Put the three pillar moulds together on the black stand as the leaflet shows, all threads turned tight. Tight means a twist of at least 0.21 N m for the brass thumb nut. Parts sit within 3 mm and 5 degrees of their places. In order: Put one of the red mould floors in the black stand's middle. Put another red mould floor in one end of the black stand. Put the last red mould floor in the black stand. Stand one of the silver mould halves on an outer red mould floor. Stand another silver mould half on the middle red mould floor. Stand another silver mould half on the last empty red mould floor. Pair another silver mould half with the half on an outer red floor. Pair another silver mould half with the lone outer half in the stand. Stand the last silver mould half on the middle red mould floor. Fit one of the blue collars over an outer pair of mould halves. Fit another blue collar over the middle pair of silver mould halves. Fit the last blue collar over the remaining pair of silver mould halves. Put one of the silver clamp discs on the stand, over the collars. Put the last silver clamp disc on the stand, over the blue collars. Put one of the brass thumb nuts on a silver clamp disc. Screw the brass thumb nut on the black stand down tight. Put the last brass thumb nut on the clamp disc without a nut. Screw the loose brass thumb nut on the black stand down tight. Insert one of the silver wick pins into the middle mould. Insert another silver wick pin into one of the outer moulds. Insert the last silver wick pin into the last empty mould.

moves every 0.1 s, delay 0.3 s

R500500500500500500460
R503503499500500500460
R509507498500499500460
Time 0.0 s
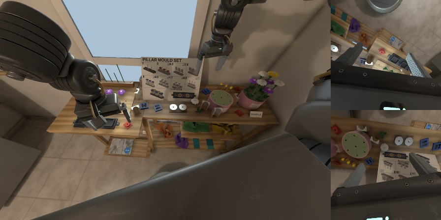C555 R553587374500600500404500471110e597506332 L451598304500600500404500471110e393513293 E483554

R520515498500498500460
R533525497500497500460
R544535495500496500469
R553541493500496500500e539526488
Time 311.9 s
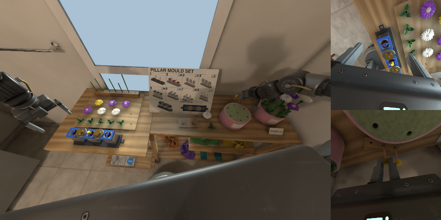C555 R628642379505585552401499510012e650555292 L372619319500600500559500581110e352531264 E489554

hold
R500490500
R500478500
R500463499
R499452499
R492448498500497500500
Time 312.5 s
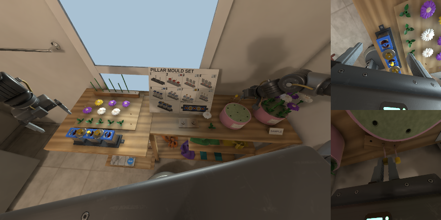C555 R628637378505585552401499510012e650554291 L372619318500600500559500581110e352531264 E489554

R482453495500495500500
R465469490499490500500
R449484486499485500500
R438494483500482500500
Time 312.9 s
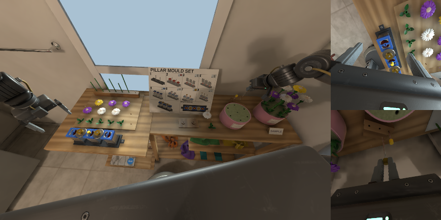C555 R626619378503585553400499507012e652552288 L372619319500600500559500581110e352531264 E489554

R432499481500480500500
R429500480499479500500
R428500479499478500500
R429500479499479500500e482486531
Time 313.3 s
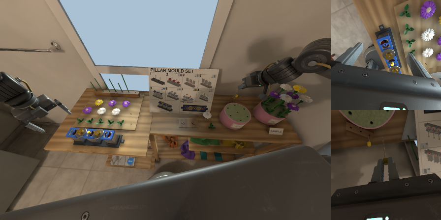C555 R603612371492585552401500485012e651550290 L372619319500600500559500581110e352531264 E489554

R428501479499479501500e476485536
R429500479500479501500e472487538
R429501478500479500500e467488541
R429500477499479500500e460488543
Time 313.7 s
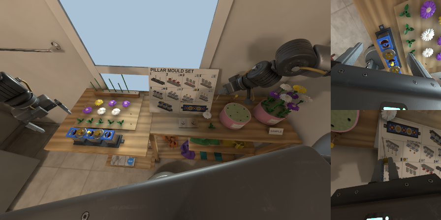C555 R569613361475586545412500452012e641544306 L372619319500600500559500581110e352531264 E489554

R429500478499479500500e453489543
R429499478499479500500e448490541
R431500477500479500500e445493537
R430500477500479501500e442494533
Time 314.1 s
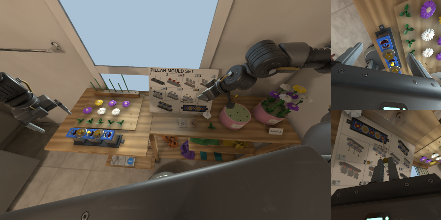C555 R538613351463586535431500427012e623538325 L372619319500600500559500581110e352531264 E489554

R432500478500479500500
R432500478500479500500
R432499478500479500500
R432499477499480500500e437500514
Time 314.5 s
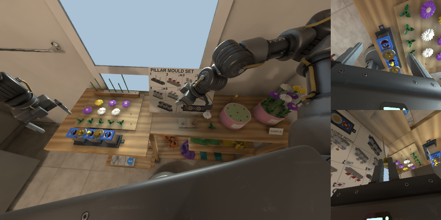C555 R508613341454586522458500409012e598535339 L372619319500600500559500581110e352531264 E489554

R433499478500480500500e438500509
R433499478500479501500e438502504
R433500477500480501500
R434500477500480500500
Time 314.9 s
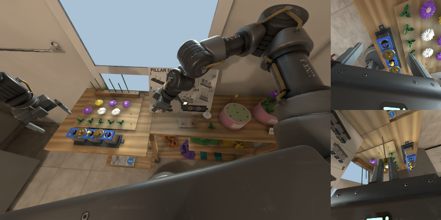C555 R482613333451587508483500401012e577536345 L372619318500600500559500581110e353531264 E489554

R435499478500480500500
R435499479501480500500e436501484
R437500480501481500500e438499479
R447501483500484501500e448501479
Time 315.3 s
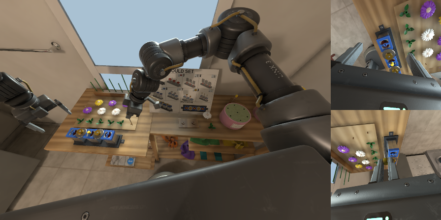C555 R453613322451587492515499401012e548537345 L372619319500600500559500581110e352531264 E489554

R461503487500488501500
R478507493501493501500
R492510498501497500500
R499507501
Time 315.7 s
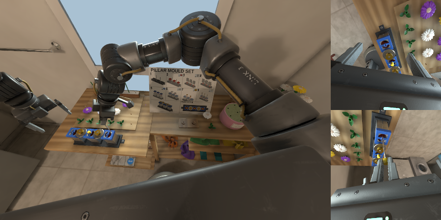C555 R426614313455587478542499409012e519538335 L372620319500600500559500581110e353531264 E489554

hold
hold
hold
hold
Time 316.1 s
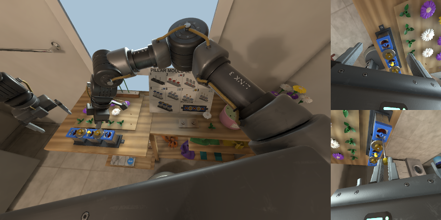C555 R424617312456587478545500411012e515540333 L372619318500600500559500581110e352531264 E489554

R500501501499500500500
R500503501
R500504500
R500504500
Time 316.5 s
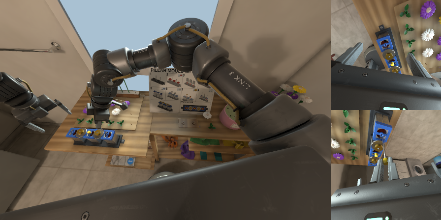C555 R424617313456587477545500411012e515541333 L372620319500600500559500581110e353531264 E489554

R501505500
R501505500
R501504500
R500503500
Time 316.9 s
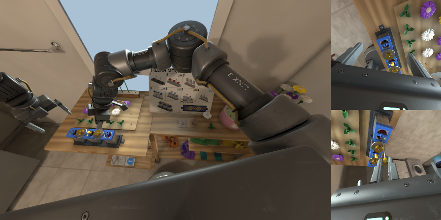C555 R424619313456587477545499411012e515542333 L372620319500600500559500581110e353531264 E489554

R500502499
hold
hold
hold
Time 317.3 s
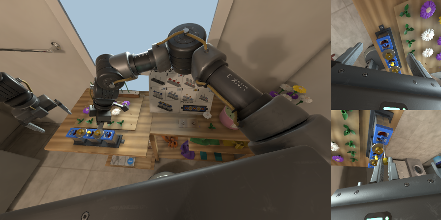C555 R424620313456587477545499411012e515543333 L372620319500600500559500581110e352531264 E489554

R500505500
R500510500
R500515500
R500518500
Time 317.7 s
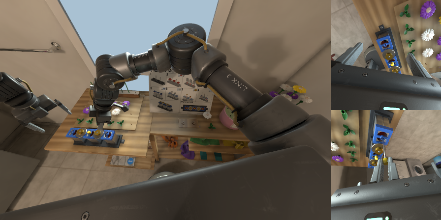C555 R424620313456587477545500411012e515543333 L372620319500600500559500581110e353531264 E489554

R501520500
R501520500
R500520500
R500519500
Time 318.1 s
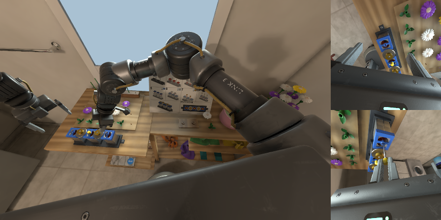C555 R424629313456587477545499411012e514549333 L372620319500600500559500581110e353531264 E489554

R500517500
R500514500
R501510500
R501506500e500501499
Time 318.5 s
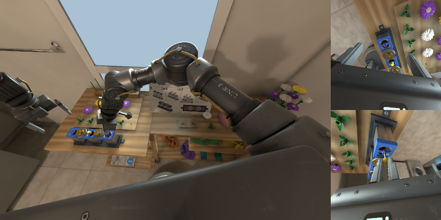C555 R423636313456587477545499411012e513554333 L372620319500600500559500581110e353531264 E489554

hold
hold
R500500499500500500510
hold
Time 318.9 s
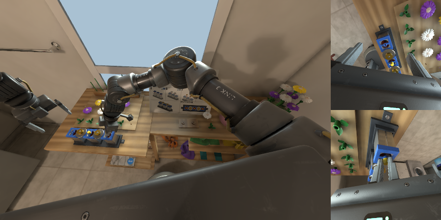C555 R424640313456587477545499411012e513557333 L372620319500600500559500581110e352531264 E489554

hold
hold
hold
hold
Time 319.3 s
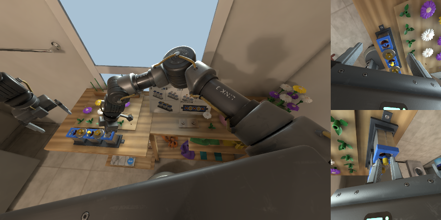C555 R424640313456587477545499411022e513557333 L372620319500600500559500581110e353531264 E489554

R502490501500500500506
R507478503500500499500
R520464507
R535457512501500498500
R551465518502500497500e544463517
R563480522502500495500
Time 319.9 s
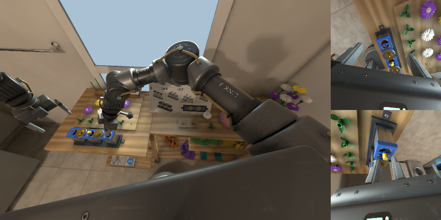C555 R426634313456587477545499411028e514554334 L372620319500600500559500581110e353531264 E489554

R569492525502500495500
R569498525502500495500
R569501524502500495500e554488508
R570501525503500495500e555486504
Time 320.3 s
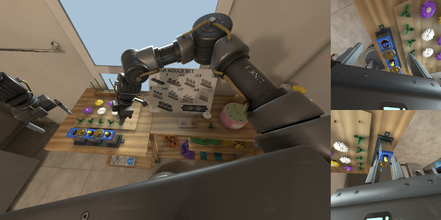C555 R452621324461590481544500410028e538538343 L372619319500600500559500581110e352531264 E489554

R569501524503500495500
R570501524502501495500
R569501524502501495500
R569501525502500495500e551490490
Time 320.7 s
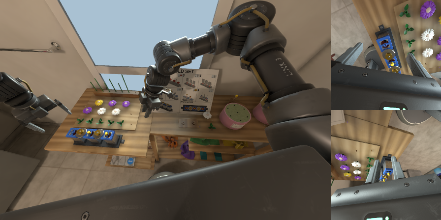C555 R482621334467593485544501410028e563534345 L372620319500600500559500581110e353531264 E489554

R569501525502500494500
R569500524503501494500
R568500523503500495500
R568501524503500495500e542495482
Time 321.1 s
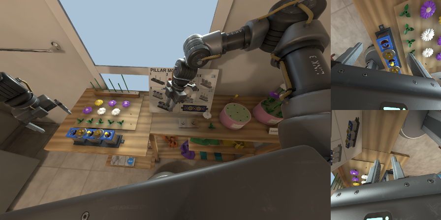C555 R508621344473595488543501410028e581531343 L372619318500600500559500581110e352531264 E489554

R568501525502501495500e536496482
R568500525502501495500
R568500525503500495500e534507482
R569501524503500494500
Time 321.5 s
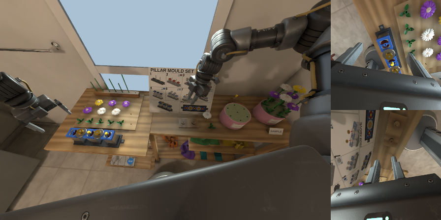C555 R541622356480598492543501410028e605529334 L372619319500600500559500581110e352531264 E489554

R569501524503501494500
R568500525503501495500
R568500525503501495500
R568500525503501494500
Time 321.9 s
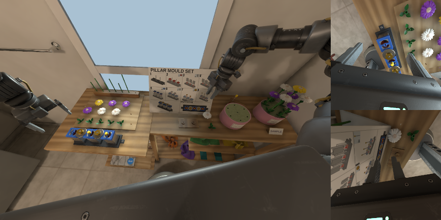C555 R571622366487599496542502409028e619532326 L372619319500600500559500581110e352531264 E489554

R568503525503500494500
R565508525503500495500
R556519521502501495500e501518504
R543528516502501496500e499525507
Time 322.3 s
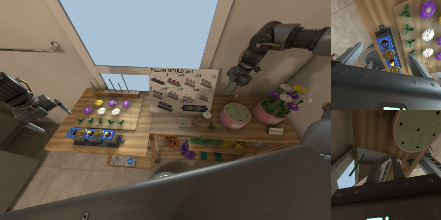C555 R601622377494600500542502409028e625534322 L372619319500600500559500581110e352531264 E489554

R526526510e500524505
R511518505501500498500e500517503
R502509502
R499503501
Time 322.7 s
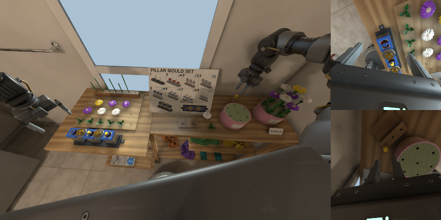C555 R619631383498600502541502409028e625540324 L372619318500600500559500581110e352531264 E489554

hold
hold
R501504500
R502508499
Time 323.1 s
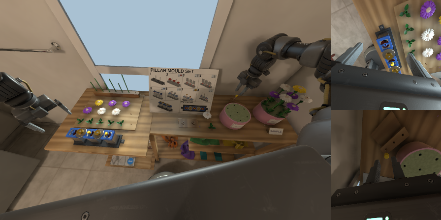C555 R621634385500600502541502409028e625545325 L372619319500600500559500581110e353531264 E489554

R501514499
R500518500
R500515500
R500509500
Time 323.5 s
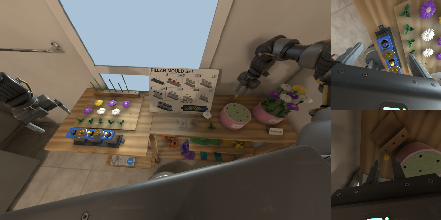C555 R621638384500600502541502409028e624547325 L372619319500600500559500581110e352531264 E489554

R500505500
hold
hold
R500500500500500501472
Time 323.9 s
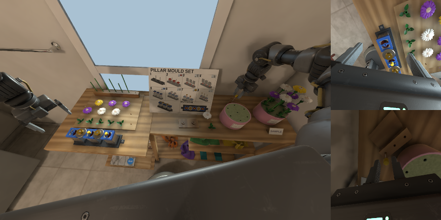C555 R621643384500600502541502409028e624549326 L372619318500600500559500581110e352531264 E489554

hold
R500501500500500500500
hold
hold
hold
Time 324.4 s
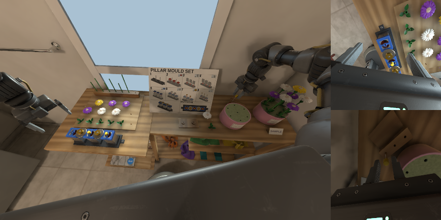C555 R621643384499600502541503409020e624550326 L372619319500600500559500581110e352531264 E489554

hold
hold
R500491499
R500480499
R500464500
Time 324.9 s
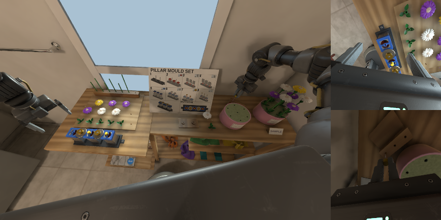C555 R621643384499600502541502409012e624550326 L372619319500600500559500581110e352531264 E489554

R499452500
R493446498
R484446497
R469447494e492464497
